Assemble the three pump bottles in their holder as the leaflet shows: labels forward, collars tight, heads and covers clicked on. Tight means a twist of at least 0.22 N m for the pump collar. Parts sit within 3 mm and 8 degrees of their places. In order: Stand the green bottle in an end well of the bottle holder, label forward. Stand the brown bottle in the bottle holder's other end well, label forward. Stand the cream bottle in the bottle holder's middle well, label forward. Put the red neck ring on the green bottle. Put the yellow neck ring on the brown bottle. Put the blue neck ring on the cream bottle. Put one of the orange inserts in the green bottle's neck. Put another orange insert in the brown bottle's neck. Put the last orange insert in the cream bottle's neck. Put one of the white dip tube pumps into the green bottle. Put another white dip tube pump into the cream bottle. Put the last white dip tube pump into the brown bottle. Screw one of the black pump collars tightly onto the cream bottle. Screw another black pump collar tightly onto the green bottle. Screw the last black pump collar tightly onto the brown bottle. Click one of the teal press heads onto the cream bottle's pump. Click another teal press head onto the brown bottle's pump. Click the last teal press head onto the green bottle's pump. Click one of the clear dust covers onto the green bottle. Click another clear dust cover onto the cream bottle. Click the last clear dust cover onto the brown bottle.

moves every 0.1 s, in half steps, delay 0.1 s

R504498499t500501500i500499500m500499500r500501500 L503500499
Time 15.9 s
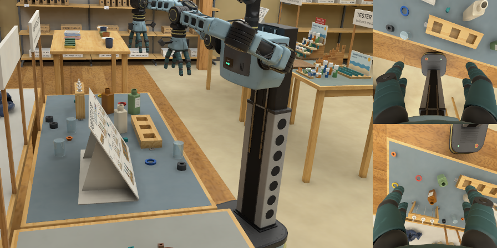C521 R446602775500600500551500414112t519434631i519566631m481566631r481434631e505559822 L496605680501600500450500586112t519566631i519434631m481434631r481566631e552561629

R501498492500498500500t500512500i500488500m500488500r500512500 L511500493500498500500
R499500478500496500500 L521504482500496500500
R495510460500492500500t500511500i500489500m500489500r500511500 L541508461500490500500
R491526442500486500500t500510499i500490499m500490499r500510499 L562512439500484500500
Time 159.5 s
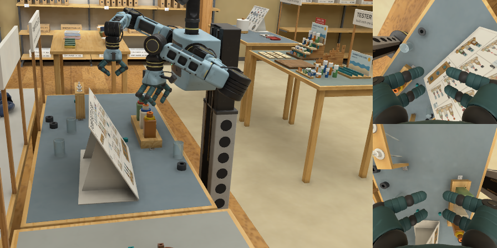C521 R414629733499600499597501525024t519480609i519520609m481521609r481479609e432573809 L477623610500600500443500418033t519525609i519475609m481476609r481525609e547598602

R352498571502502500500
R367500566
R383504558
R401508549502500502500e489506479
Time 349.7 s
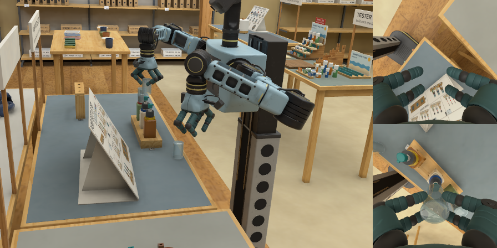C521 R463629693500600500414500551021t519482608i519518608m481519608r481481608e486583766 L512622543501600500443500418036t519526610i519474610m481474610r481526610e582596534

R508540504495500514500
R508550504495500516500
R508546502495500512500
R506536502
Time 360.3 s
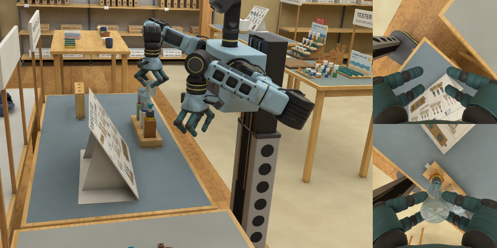C521 R469625667501600499414501551020t519482608i519518608m481519608r481481608e468575744 L512622543501600500443500418036t519526610i519474610m481474610r481526610e582596534

R500528504
R502516502
hold
hold
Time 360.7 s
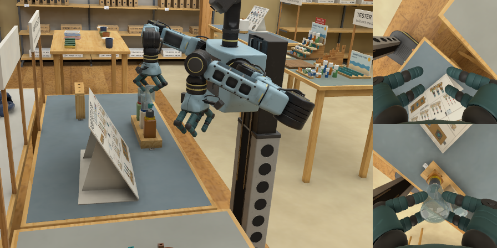C521 R469629668500600500414500551020t519482608i519518608m481519608r481481608e468577744 L512622543501600500443500418036t519526610i519474610m481474610r481526610e582596534

hold
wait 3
R506510502500500506500
R508522504497500510500
R512538505497500516500
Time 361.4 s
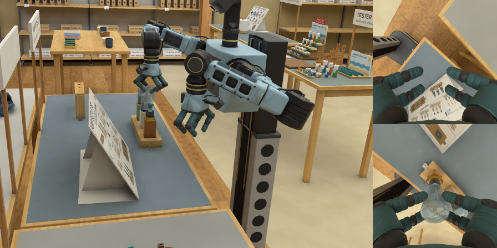C521 R470631668498600499414498551020t519482608i519518608m481519608r481481608e468577744 L512622543501600500443500418036t519526610i519474610m481474610r481526610e582596534

R514548505495500518500
R512544505
R508534504
R504522502e500502502
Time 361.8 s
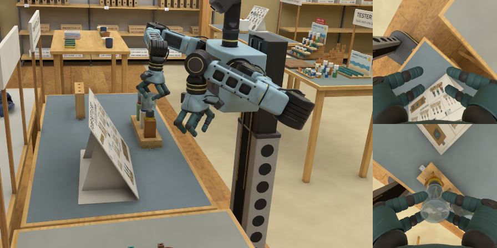C521 R471638668490599498414493551020t519482608i519518608m481519608r481481608e468580745 L512622543501600500443500418036t519526610i519474610m481474610r481526610e582596534

R500516502
R498508500
R494504500
R494504500500500496500
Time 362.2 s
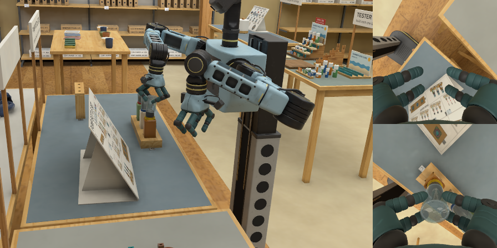C521 R471640668490599497414493551020t519482608i519518608m481519608r481481608e468580745 L512622543501600500443500418036t519526610i519474610m481474610r481526610e582596534

R494506500503500490500
R496512502503500486500
R498518502503498484500
R500524502
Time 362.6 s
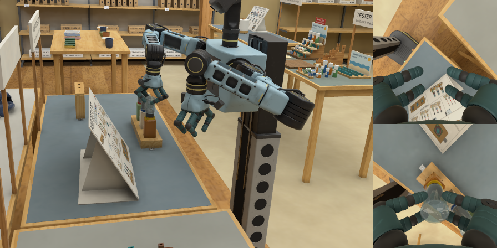C521 R470642668497600499414498551020t519482608i519518608m481519608r481481608e467582745 L512622543501600500443500418036t519526610i519474610m481474610r481526610e582596534

R502526502
R502524502
R502522502
R502520502
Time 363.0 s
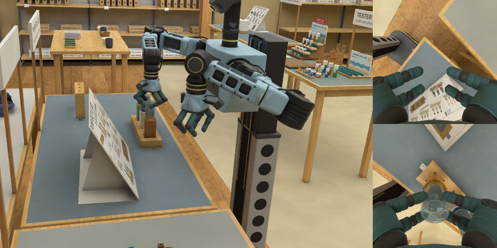C521 R469646668499600499414500550020t519482608i519518608m481519608r481481607e467584744 L512622543501600500443500418036t519526610i519474610m481474610r481526610e582596534

R502520502t500505498
hold
hold
hold
R502506504
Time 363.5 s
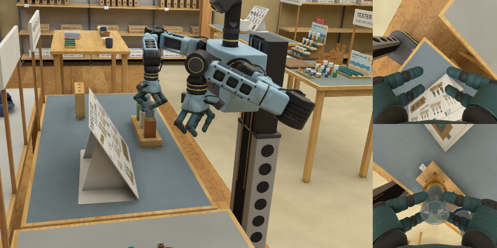C521 R469647668499600499414500550019t519483607i519518607m481519607r481482607e466584744 L512622543501600500443500418036t519526610i519474610m481474610r481526610e582596534

R502498504t500504498i500494497m500493497r500505497
R502496504t500501499i500498499m500498499r500502499
Rt500499500i500501500m500501500r500499500
Rt500497500i500503500m500503500r500497500
R504500502t500496500i500504500m500504500r500496500
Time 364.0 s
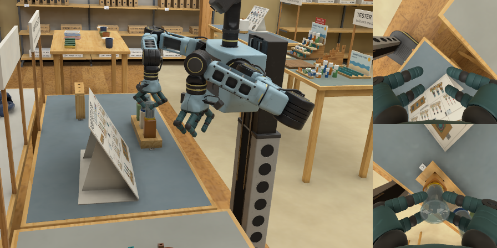C521 R469647668499600499414500550022t519481607i519520608m481520608r481480607e467584744 L512622543501600500443500418036t519526610i519474610m481474610r481526610e582596534

Rt500493502i500506502m500505502r500495502
Rt500493503i500506503m500506503r500494503
Rt500496503m500504503r500497503
Rt500499501i500502501m500501501
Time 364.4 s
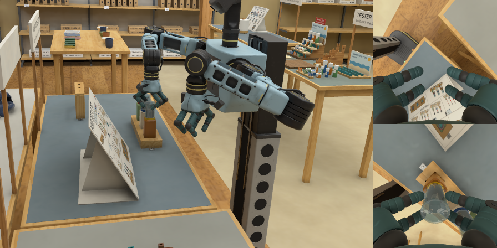C521 R470647668499600499414500550035t519474610i519526610m481526610r481475609e467584744 L512622543501600500443500418036t519526610i519474610m481474610r481526610e582596534

hold
R502496502
R500482502
R500462502
R500428508502502500500
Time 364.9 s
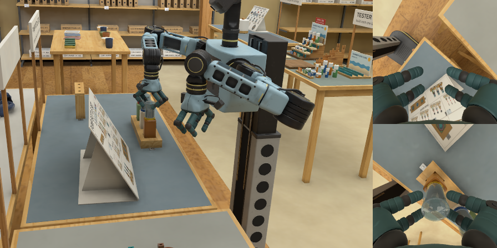C521 R469644668499600499414500550035t519474610i519526610m481526610r481474610e467583744 L512622543501600500443500418036t519526610i519474610m481474610r481526610e582596534

R499398520502506500500
R497390548500516500500e536464542
R494402580500528498500e556474571
R487432619500546498500
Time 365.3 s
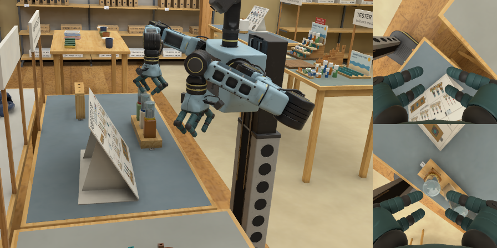C521 R469627674499600499418500557035t519474610i519526610m481526610r481474610e472577751 L512622543501600500443500418036t519526610i519474610m481474610r481526610e582596534

R484462651502562498500
R481484671502576498500
R482496677502584498500
R484500679502586498500
